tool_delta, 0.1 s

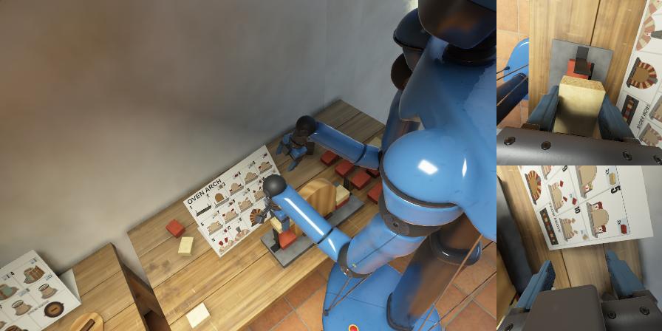R -3 945 846, -39 91 14, -48 -34 81, 78. L -46 1001 592, 0 100 0, -57 0 82, 55. Base. Camera 1194, -12 74 66, 99 16 0

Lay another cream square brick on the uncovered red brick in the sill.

R500500500 L499499508500500500488 B500500500
